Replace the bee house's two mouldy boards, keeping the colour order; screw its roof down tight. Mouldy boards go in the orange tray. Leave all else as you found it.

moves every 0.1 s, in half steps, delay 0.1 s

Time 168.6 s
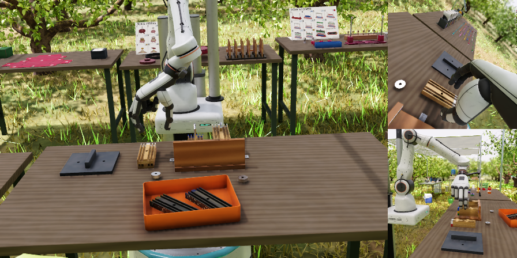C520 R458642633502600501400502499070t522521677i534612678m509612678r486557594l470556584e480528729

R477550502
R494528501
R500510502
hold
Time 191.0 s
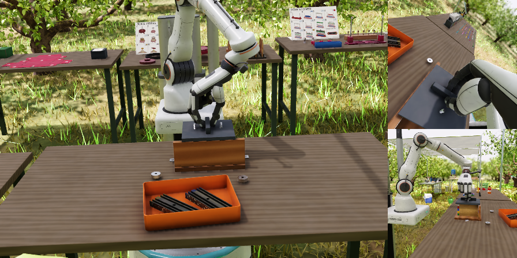C520 R507638630500600499400500499012t522552676i533585677m509585677r486561579l469559572e494532719

Rt500499500i500502500m500502500
R498496502t500498500i500503500m500503500
R498484502t500497500i500503500
R498470502i500501500
R498468502t500496500i500501500m500501500r500498505l501498503
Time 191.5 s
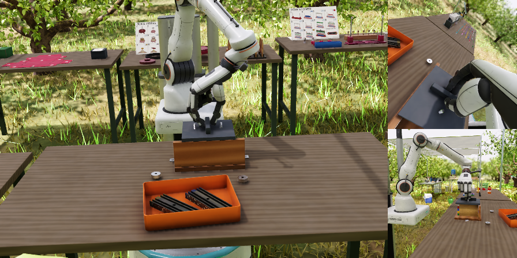C520 R507635630500600499400500499020t522548676i533589677m509589677r486561579l469559572e493532719

R498472500t500496500i500501500m500502500l501497505
R494476497500494500500t500496501m500502501r500498510l501497508
R487480492502486500500t500495501i500504501m500504501r500499507l500499505
R474486485502476500500t500490501i500509501m500509501
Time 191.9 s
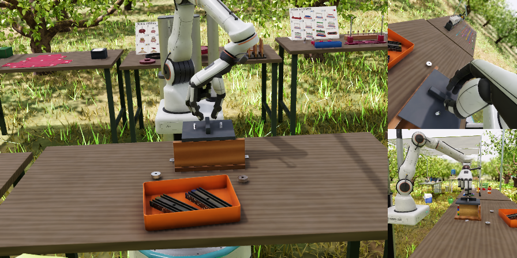C520 R507630629500600500400500496026t522543676i533590677m509591677r486558587l469556579e492531721

R464490475500468500500t500489500i500511500m500510500r500500503l501500502
R458492472498464500500r500500503l501500502
R456496472498462500500l501500502
R457500470498462500500r500499502l500500503
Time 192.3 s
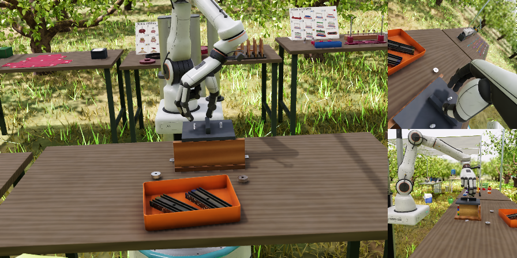C520 R499628624500600501404500471047t522533676i533601678m509601678r486558592l470556582e488529725

R455502467498462500500r500499502
R457506470498464502500
R456506472498464502500
R457508470498462500500
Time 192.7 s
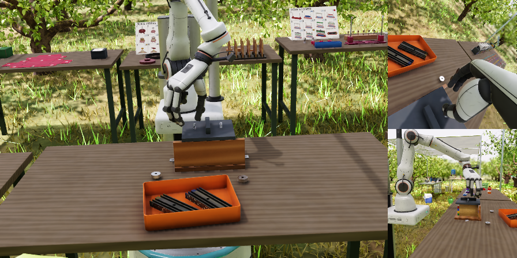C520 R490629617500600501416501445048t522532676i533601678m509601678r486557594l469556584e484528730

R459512470498464500500
R459514470496464501500
R458516472496464499500
R460516472496464499500
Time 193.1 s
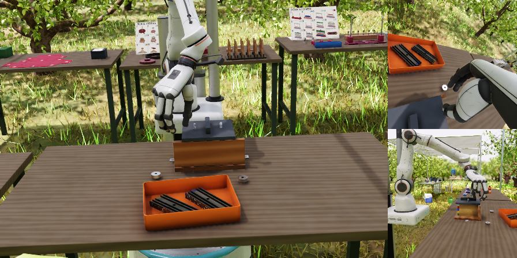C520 R482632610500600501433501426048t522532676i533601678m509601678r486557594l469556584e481528731

R462520473498462500500
R462524475498462500500
R462526475498464500500
R465526477496466499500
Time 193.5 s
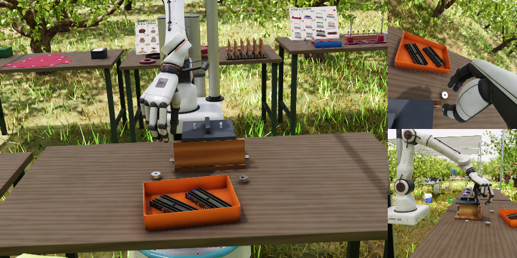C520 R474637604500600502457501410048t522532676i533601678m509601678r486557594l469556584e479528729

R469524478496468499500
R473524483498472500500
R478526486498474500500
R480528486498476500500
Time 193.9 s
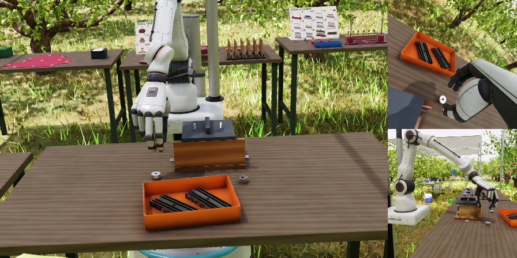C520 R467643599500600501483501401048t522532676i533601678m509601678r486557594l469556584e477529723

R482526489498476500500
R483530491498476500500
R485532491498476498500
R489536494498472498500
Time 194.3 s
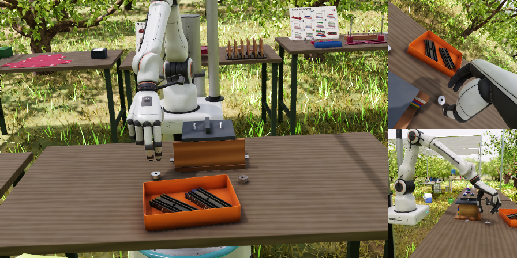C520 R463650596499600501502501400048t522532676i533601678m509601678r486557594l469556584e474531717

R491540496498470500500
R494534497498474500500
R498524500498482498500
R500510500498490498500
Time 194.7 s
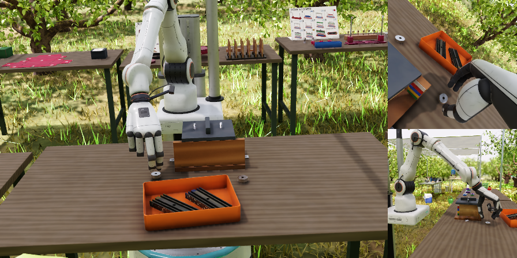C520 R461657595499600500521500402048t522532676i533601678m509601678r486557594l469556584e470535709

hold
hold
hold
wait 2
R501498504
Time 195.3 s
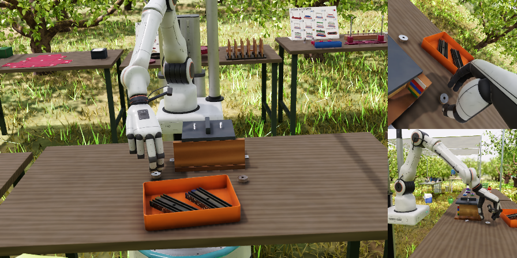C520 R462659595500600500525500403048t522532676i533601678m509601678r486557594l469556584e469535708

hold
hold
R500500502i500501500
R500510502t500503500i500497500m500497500
R500522502
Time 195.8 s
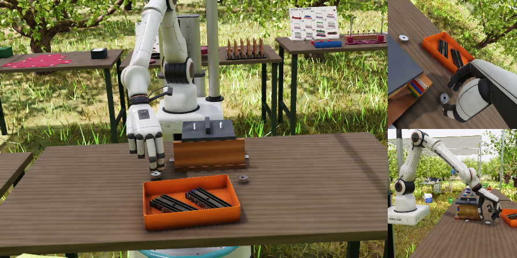C520 R462659595500600500525500403048t522532676i533601678m509601678r486557594l469556584e469535708

R498530502t500503500
R498530502t500502500i500501500r500500499
R500524502t500506499i500499500m500497499r500501497l501500498
R502514502t500503500i500497500m500497500r499500500l501499500
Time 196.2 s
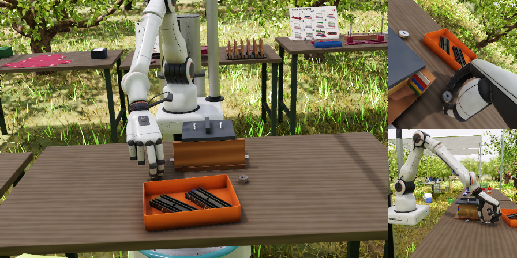C520 R461665595500600500525500403042t522535676i533599678m509598678r486557594l469556584e468537705

R502506502t500503500m500496500
R500502502t499502501i500497501m500496501r500500502
Ri500497500m500496500
Rt500503500i500496500m500495500
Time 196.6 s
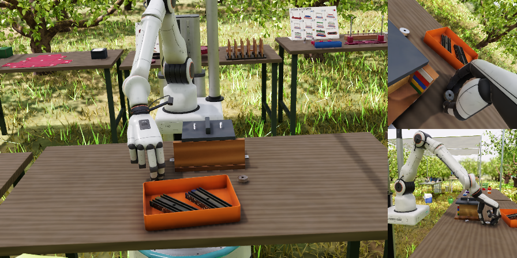C520 R462667595500600500525500403036t522539676i533596678m509595678r486557593l470555584e468538703

Rt500505500i500494500m500495500
Rt500505500m500495500
Ri500495500m500495500
Rt500499500i500499500m500495500
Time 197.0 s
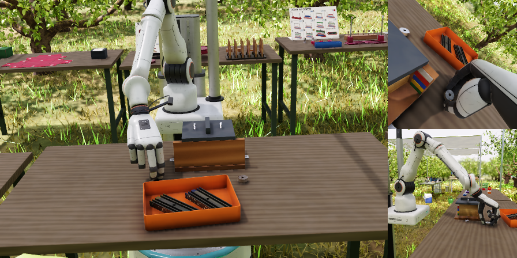C520 R462667595500600500525500403026t522542677i533591678m509589678r486557594l470555585e468538703

Rt500505499i500497499m500498499r500500499
Rt501511497i499495498m499497498r500500496l500501497
Rt501514496i499494498l501500496
Rt501510497i499496499r500500496l501501496
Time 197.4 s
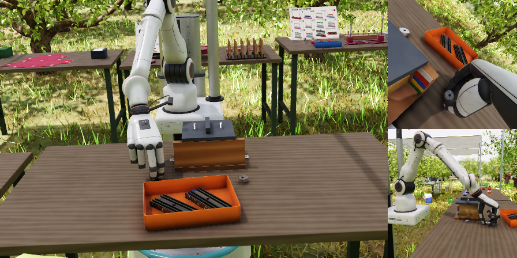C520 R462667595500600500525500403023t522543677i534589678m509586678r486557593l470555584e468538703

Rt501510498i499494499m500496499r500500496l501501496
R500496502r500500496
R500488502m500495498r499500496l500501497
R499478504t500511497r499501496l500501497
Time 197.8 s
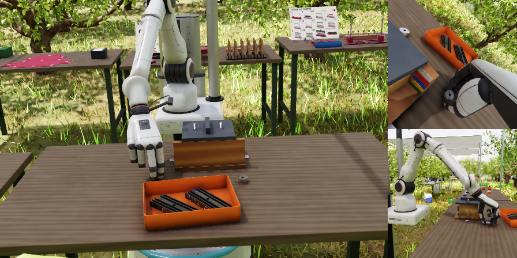C520 R462667595500600500525500403022t522545676i533590678m509586678r486557588l470556579e468538703

R499472504i500493498r500501496l500501497
R501466504r500501496l500501497
R508444510t501513497i499492498r500501497l500501497
R517422519t501514496m500495498r499501497
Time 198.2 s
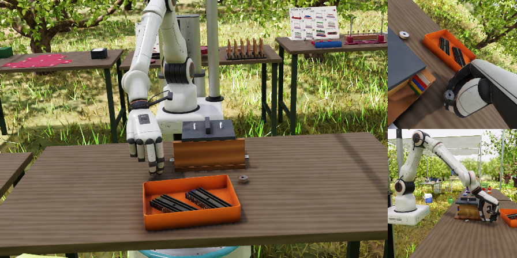C520 R462662595500600500525499403022t521545677i534589678m509586678r486558583l470558575e468536707

R531412532r499502498l500501498
R543412544502500500500
R553420556r500502499
R560430564
